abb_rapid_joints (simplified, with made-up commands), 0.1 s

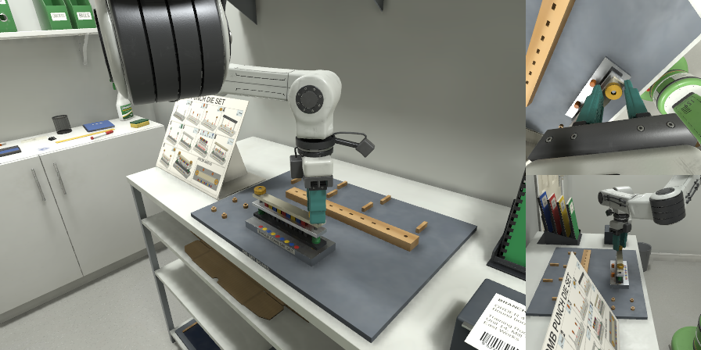R joints -72 83 106 134 -74 -84 159, 598 34 116, 0 0 -100, -68 -74 0, 37. Torso joints 481. Base. Camera 169 -333 443, 58 71 -40, 75 -66 -7
MoveAbsJ [-72.1,83.1,105.7,133.7,-74.0,-83.6,159.0], v10, fine, tool0;
g_MoveTo 36.7;
Set_torso [481.0];
Set_base [0.0,0.0,0.0];

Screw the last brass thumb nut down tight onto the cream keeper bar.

MoveAbsJ [-72.7,81.5,104.9,133.7,-73.5,-85.3,148.2], v80, fine, tool0;
